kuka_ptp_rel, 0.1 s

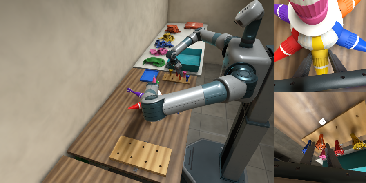R joints 80 62 -103 115 -99 100 11, 418 -440 80, -34 -33 -88, 70 -71 0, 36. L joints 87 38 -110 114 -103 56 1, 538 108 67, 6 -25 -97, -98 -21 0, 56. Torso joints 752. Base. Camera 285 1012 930, 31 -75 -59, -94 -34 -5

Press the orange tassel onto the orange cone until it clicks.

R: PTP_REL {A1 0.86, A2 0.60, A3 0.74, A4 0.85, A5 0.22, A6 -0.05, A7 -1.01}
R: GRIP(33.9)
L: PTP_REL {A1 -0.14, A2 -0.05, A3 -0.39, A4 1.72, A5 -2.69, A6 0.22, A7 6.43}
L: GRIP(49.2)
SET_torso({t1 1.0})
